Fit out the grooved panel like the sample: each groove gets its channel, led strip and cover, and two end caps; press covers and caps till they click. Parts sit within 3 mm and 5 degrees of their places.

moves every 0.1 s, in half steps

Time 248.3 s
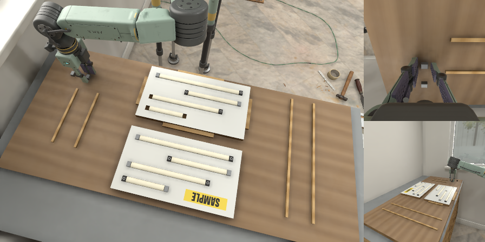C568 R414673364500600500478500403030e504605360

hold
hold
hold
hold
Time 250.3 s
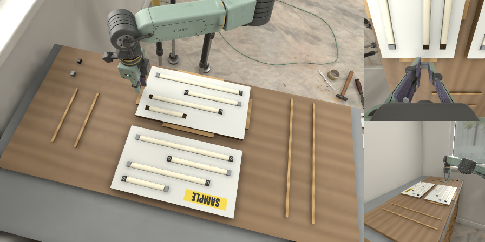C568 R467662346499600500478500403016e551606380

R550518482
R527522489
R508518497
hold
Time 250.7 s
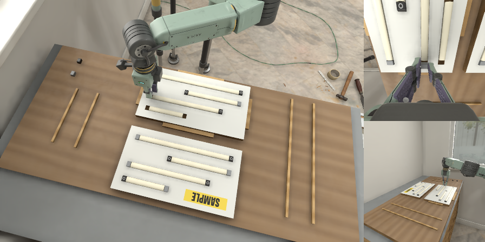C568 R474666343500600500478500403016e556609383

hold
R500500500
hold
R500504500
R500510500
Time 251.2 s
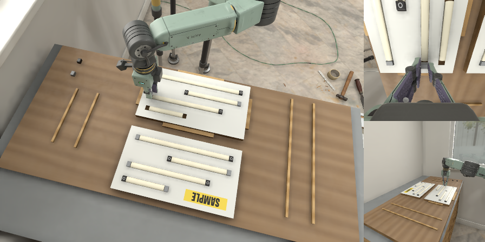C568 R474666344500600500478500403016e556609383

R498514500
R498514500
R500512500
R500510500
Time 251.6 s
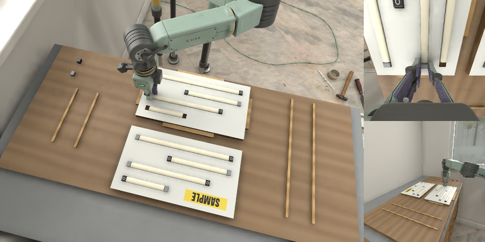C568 R474669343500600500478500403016e556610382

R500508500
R500506500
hold
hold
R500502500500500500510
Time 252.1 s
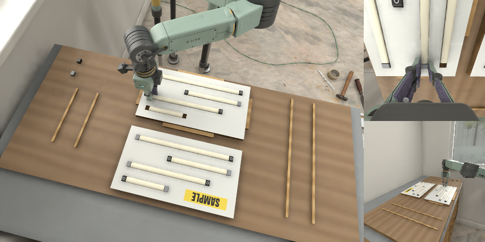C568 R474670343500600500478500403016e556611382

R500502500500500500505
hold
hold
R500496500
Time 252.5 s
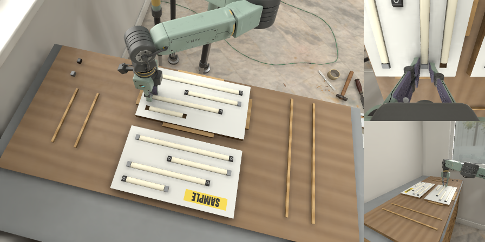C568 R474670343500600500478500403021e556611382

R500488500
R502484500
R502488500
R500494500
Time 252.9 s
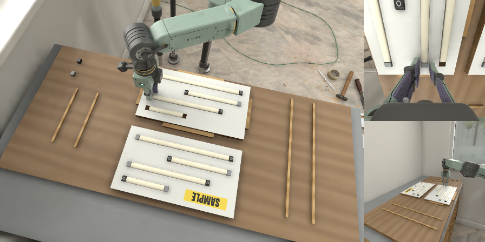C568 R474668343500600500478500403021e556610383

hold
hold
hold
R500500500500500500479
hold
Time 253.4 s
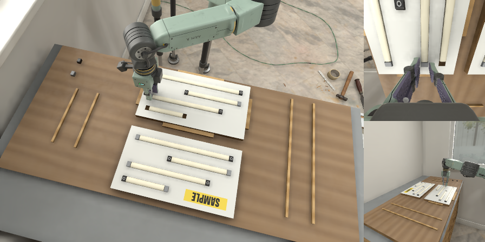C568 R474668343500600500478500403020e556610383

hold
hold
hold
hold
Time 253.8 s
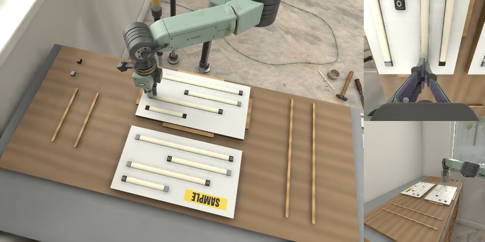C568 R474668343500600500478500403000e556610383

R500504500
R500510500
R500516500
R500520500
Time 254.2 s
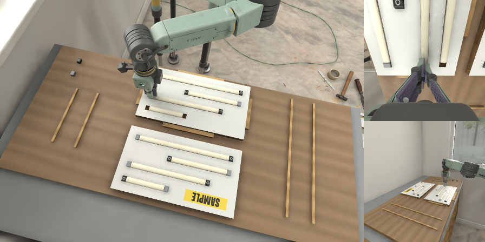C568 R474669343500600500478500403000e556611382

R500524500
R500532500
R500536500
hold
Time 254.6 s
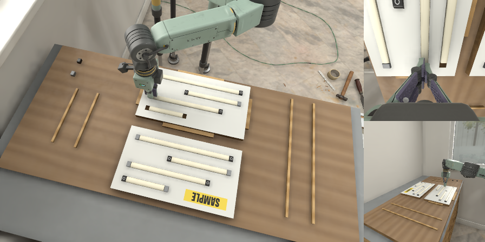C568 R474670343500600499478499403000e556611382

R498528500
R498516500
R498508500
R500504500
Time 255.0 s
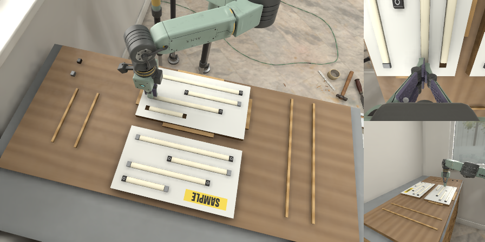C568 R474669343500600500478500403000e556611382

R500502500
hold
hold
R496488502500500500524
R487474505
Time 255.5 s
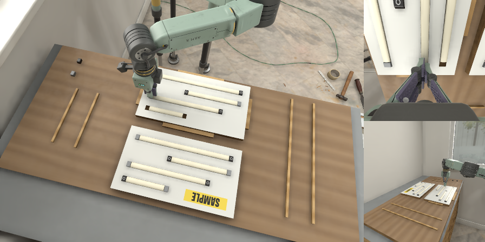C568 R474668344500600500478500403000e556610382

R460466514
R431466522
R408478528
R398492530
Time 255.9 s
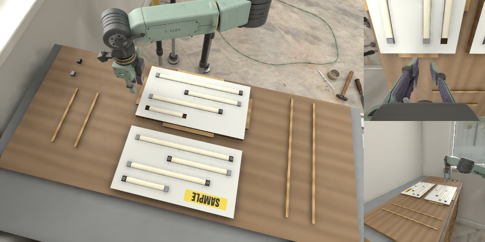C568 R458662349500600500478500403030e547605377

R393500534
R393502534
R391502536
R393504534
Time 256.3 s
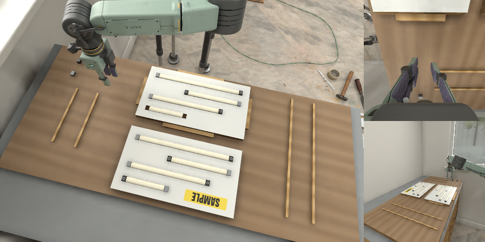C568 R436662356501600500478500403030e528602367

R391504536
R391502534
R398502532
R402502531
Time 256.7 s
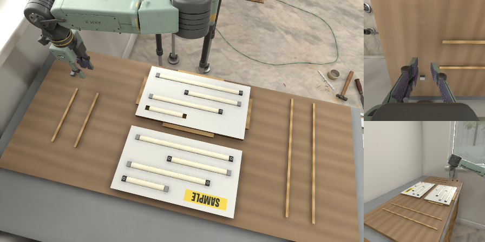C568 R413663363501600500478500403030e506601361

R418502527
R435502521
R458502513
R473500509
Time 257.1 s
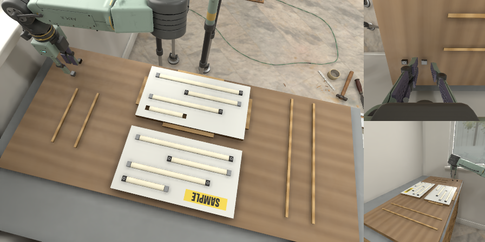C568 R401663368500600500478500403030e491601361

R487500505
R496500502
hold
hold
R500512500
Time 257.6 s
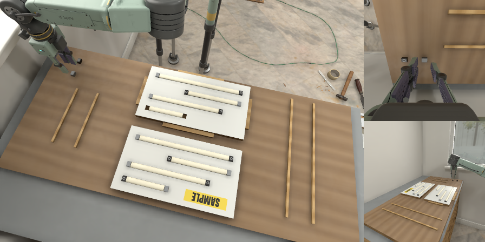C568 R400663368500600500478500403030e490601361

R500524500
R500536500
R500540500
R500534500
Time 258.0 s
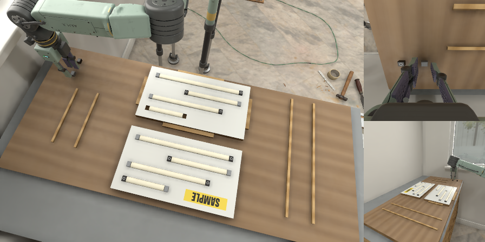C568 R400671368500600500477500403030e489604360

R500524500
hold
hold
hold
hold
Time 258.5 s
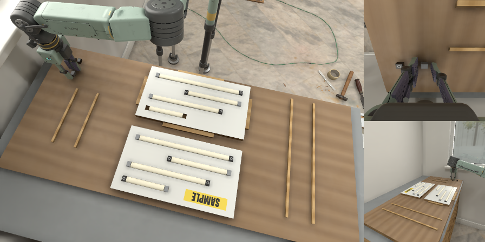C568 R400673368500600500478500403030e489605359

R500500498500500500470
hold
hold
hold
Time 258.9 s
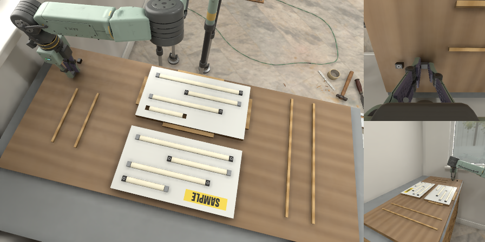C568 R400673368500600500478500403017e489605359

hold
hold
R500498500
R502486500
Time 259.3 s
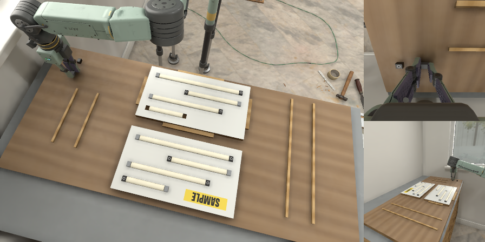C568 R400672368500600500478500403016e489605359

R508470497
R530454487
R557448476
R584460467
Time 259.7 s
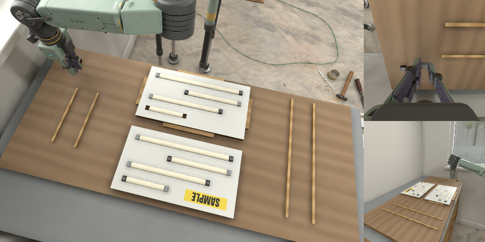C568 R408663364499600499478499403016e496601361

R599480461
R606494458
R608498456
R608500456
